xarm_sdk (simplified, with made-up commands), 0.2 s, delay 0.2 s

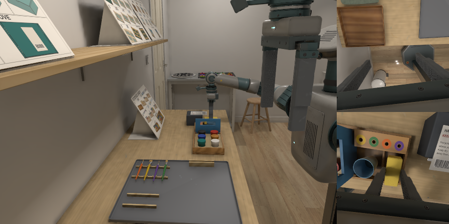R 363 -715 92, 0 0 -100, -10 -99 0, 41. L 395 394 477, 0 0 -100, 0 -100 0, 128. Base. Camera 594 861 627, 3 -95 -30, -100 -2 -4
right.set_servo_cartesian([362.6, -715.1, 91.7, -179.8, 0.2, -6.0])
right.set_gripper_position(271)
left.set_servo_cartesian([395.0, 394.2, 476.9, -180.0, 0.1, 0.0])
left.set_gripper_position(850)
base.move(0.0, 0.0, 0.0)

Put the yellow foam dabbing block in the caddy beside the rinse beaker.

right.set_servo_cartesian([361.3, -712.9, 74.9, -180.0, -0.2, -6.5])
right.set_gripper_position(265)
left.set_servo_cartesian([395.0, 394.0, 476.9, -180.0, 0.1, 0.0])
